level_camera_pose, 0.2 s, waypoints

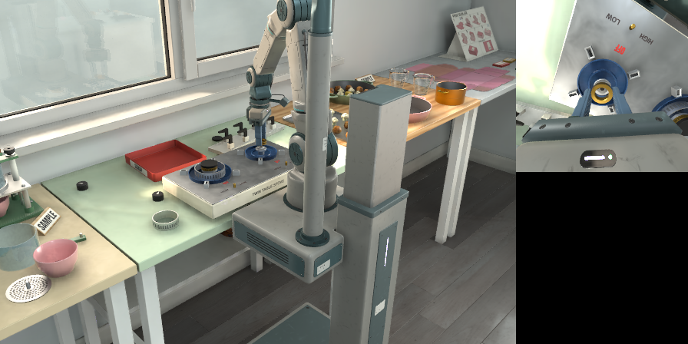R 1 681 1632, 1 100 0, -28 0 -96, 38. Base. Camera 795, -1 44 90, 100 1 0
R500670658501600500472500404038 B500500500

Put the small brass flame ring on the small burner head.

R500672658500600500472500404027
